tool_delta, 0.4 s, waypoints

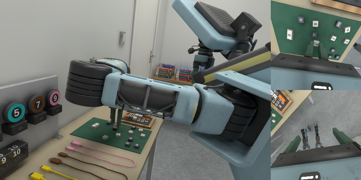R 331 165 886, 0 100 0, 68 0 73, 110. L -48 351 723, 0 100 0, 94 0 -34, 17. Base. Camera 398, 3 27 96, 99 -10 0

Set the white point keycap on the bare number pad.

R500500500 L619561491500500496483
